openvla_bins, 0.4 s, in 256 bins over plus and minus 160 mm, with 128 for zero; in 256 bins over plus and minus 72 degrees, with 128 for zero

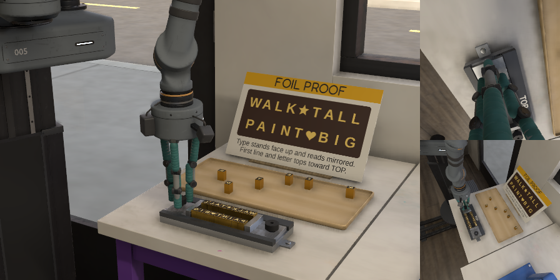R -61 115 1294, 1 94 34, 15 -34 93, 24. Camera 587, -1 -94 -34

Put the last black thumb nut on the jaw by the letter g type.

128 128 128 129 194 152 38
